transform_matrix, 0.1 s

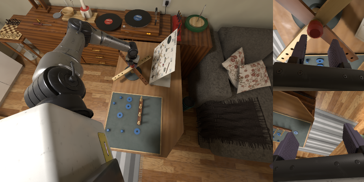R 545 -251 513, 0 0 -100, 0 -100 0, 94. L 378 561 155, 0 0 -100, 73 -69 0, 46. Base. Head 66 68. Camera 183 52 908, 16 35 -92, 91 -41 0
right matrix: 1.000 0.000 0.001 0.545 0.000 -1.000 0.000 -0.251 0.001 0.000 -1.000 0.513; gripper: 0.094
left matrix: 0.685 0.728 -0.005 0.378 0.728 -0.685 -0.001 0.561 -0.004 -0.002 -1.000 0.155; gripper: 0.046
base: 0.000 0.000 0.000
head: 1.151 1.181

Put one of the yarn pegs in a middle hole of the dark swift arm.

right matrix: 1.000 0.000 0.001 0.546 0.000 -1.000 0.000 -0.251 0.001 0.000 -1.000 0.513
left matrix: 0.633 0.774 -0.005 0.370 0.774 -0.633 -0.002 0.512 -0.004 -0.002 -1.000 0.166; gripper: 0.026
head: 1.149 1.181
